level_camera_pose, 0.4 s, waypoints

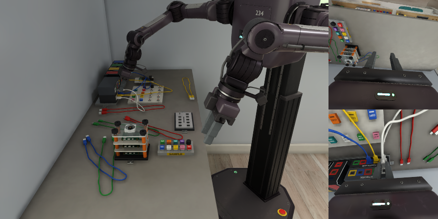R -249 546 1289, -39 92 2, -4 0 -100, 10. L 106 391 584, -38 93 0, 0 -1 -100, 40. Base. Camera 640, -1 47 88, 100 3 0
R438637572461592502496500400010 L527598396462593500500499400040 B500500500

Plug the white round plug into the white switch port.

R435636572461592502496500400000 L526598396462593500500499400040
